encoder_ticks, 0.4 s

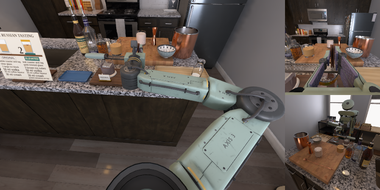R joints 55 100 -81 133 15 -79 -91, 806 78 182, 100 0 -3, 0 -100 1, 11. Torso joints 610. Base. Head 5 45. Camera 237 7 428, 71 6 -71, 9 -100 0
2672,3182,1130,3562,2220,1152,1014,11,610,0,0,2048,2105,2559

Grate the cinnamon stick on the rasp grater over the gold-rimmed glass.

2647,3184,1126,3555,2224,1135,1018,0,609,0,0,2048,2106,2559
